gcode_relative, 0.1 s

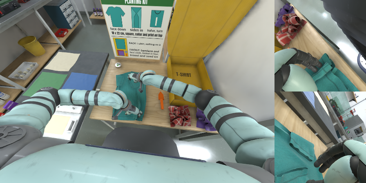R 520 97 852, 29 13 -95, 42 87 25, 25, tips 13 21 104, 18 58 105, 3 58 105. L 271 63 821, 0 17 -99, -3 98 17, 70, tips 13 2 105, 18 -81 105, 4 -81 105. Base. Head 7 55. Camera 98 9 1416, 50 7 -86, 12 -99 -1

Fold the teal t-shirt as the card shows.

T1 G91 G1 X-5.9 Y-12.5 Z3.5 A-0.1 B1.0 C-1.0 S24.4
T2 G91 G1 X0.0 Y3.8 Z-0.1 A0.1 B0.0 C0.0 S69.9
